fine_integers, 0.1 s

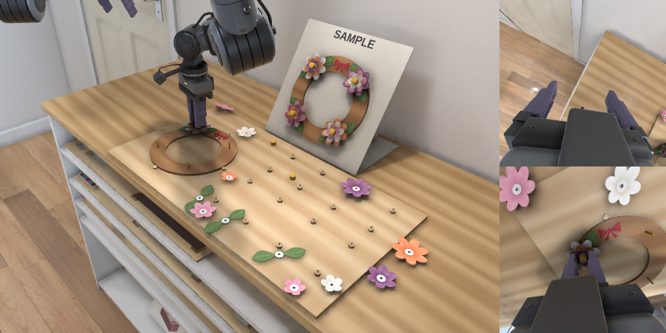R 292 -56 49, 0 0 -100, -46 -89 0, 23. L 508 380 222, 45 0 -89, 0 -100 0, 94. Base. Camera -539 -684 612, 72 40 -57, 49 -87 0
29196,-5631,4911,-30519,7435,15,2255,50762,38020,22210,30552,14,7297,9400,0,0,0

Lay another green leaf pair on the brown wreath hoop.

29214,-5621,4936,-30519,7405,7,2754,50746,38025,22199,30557,11,7301,9400,-9,-5,-1
